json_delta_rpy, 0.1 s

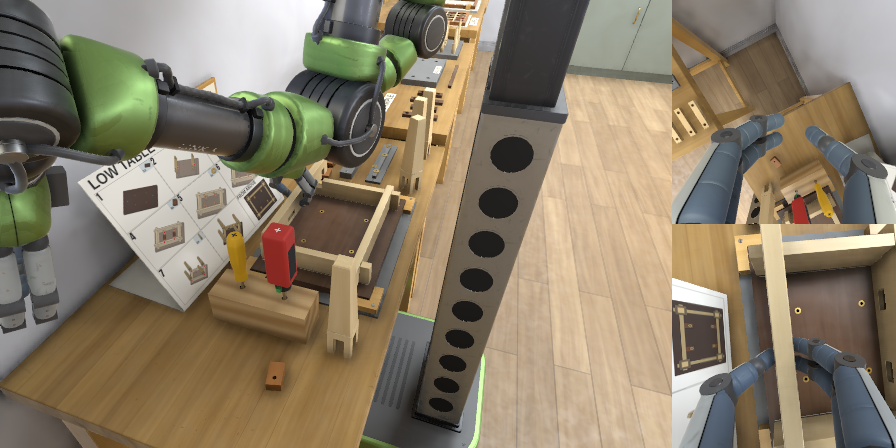R 294 42 862, -7 -34 -94, -100 3 7, 12, tips 0 -15 145, 12 15 146, -12 14 146. L 298 626 1116, 16 20 -97, 85 -53 3, 24, tips 0 32 145, 12 -8 146, -12 -8 146. Base. Camera -54 781 1413, 26 -75 -61, -94 -33 0

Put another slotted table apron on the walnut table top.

{"right": {"position": {"x": -0.1, "y": 0.3, "z": -1.0}, "rotation": {"roll": 0.1, "pitch": 0.3, "yaw": 0.2}, "grip": 0.00}, "left": {"grip": 0.18}}
